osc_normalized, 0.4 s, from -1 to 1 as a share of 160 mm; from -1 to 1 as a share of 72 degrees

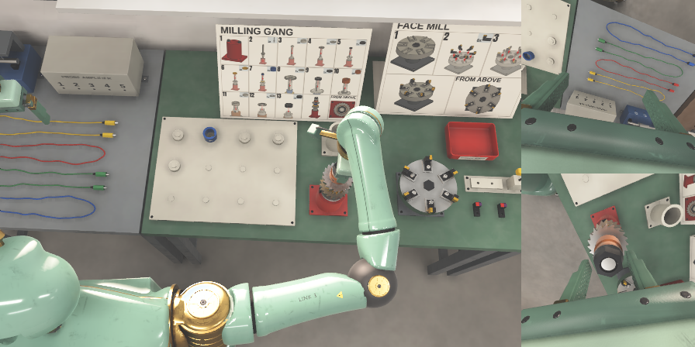R 386 -550 276, 1 0 -100, 98 -21 1, 52. L 482 156 415, 0 0 -100, 0 100 0, 110. Base. Camera 11 -350 1301, 34 0 -94, -5 -100 -1

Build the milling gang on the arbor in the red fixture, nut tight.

[-0.001, -0.001, -0.003, -0.011, 0.000, 0.601, 0.05, 0.000, 0.000, 0.000, 0.000, 0.000, 0.000, -1.00, 0.000, 0.000, 0.000]
